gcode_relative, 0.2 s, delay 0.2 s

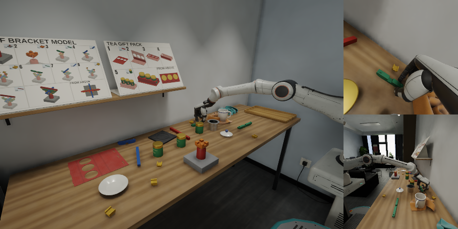R 937 112 22, 0 1 -100, 100 6 0, 10, tips 21 45 177, 22 90 178, 9 62 106, -14 57 94, -31 55 84. Base. Camera 16 998 536, 78 -52 -34, -56 -83 -1

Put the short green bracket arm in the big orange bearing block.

G91 G1 X0.0 Y0.0 Z0.0 A0.0 B0.0 C0.0 S0.4
M100 (thumb) 0.1 3.0 0.0
M100 (index) 1.0 -3.4 0.1
